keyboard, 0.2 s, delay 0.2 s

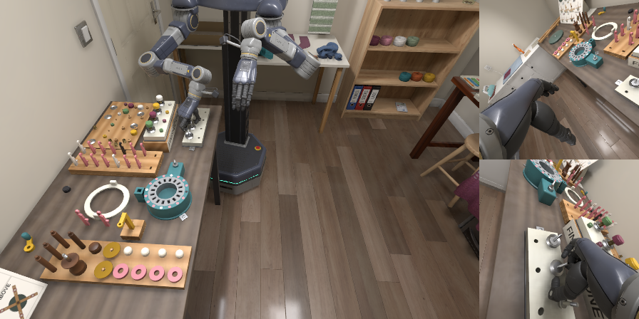R -215 752 925, 0 100 0, -60 0 -80, 29, tips 16 16 107, 16 78 107, 6 44 74, -10 41 63, -22 40 57. L 7 532 830, 0 100 0, 27 0 96, 96, tips 15 12 123, 21 -106 124, 4 -106 125, -13 -107 122, -28 -104 102. Base. Camera 1629, 1 72 69, 100 -1 0

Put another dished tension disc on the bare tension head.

R> a1 r31 x1 ring 0 0 1
